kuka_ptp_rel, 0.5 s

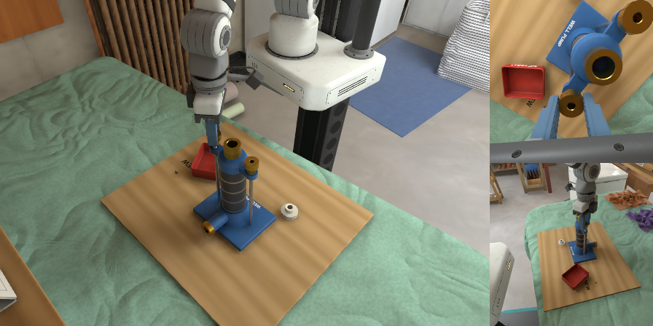R joints -28 28 108 0 45 -110, 509 234 1038, 0 0 -100, 68 74 0, 28. Torso joints 591. Camera 814 734 1538, -43 -56 -71, -79 61 0

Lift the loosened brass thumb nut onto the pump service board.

PTP_REL {A1 -0.15, A2 -0.14, A3 -0.11, A4 -0.54, A5 0.20, A6 -33.49}
GRIP(0.0)
